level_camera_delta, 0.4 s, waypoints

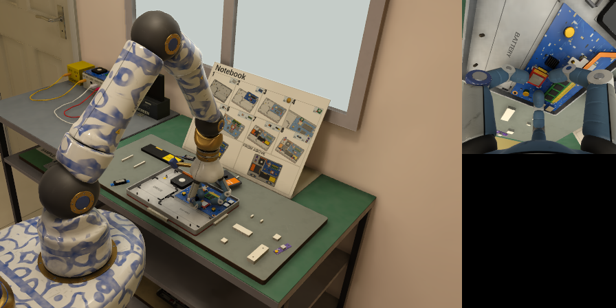R -22 776 1059, -1 100 0, 60 1 80, 32, tips 0 -24 132, 22 12 132, -21 11 132. Base. Camera 812, 3 50 86, 100 -7 0

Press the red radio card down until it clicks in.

R500499499499500499494t500505501i496499500m504499500 B500500500
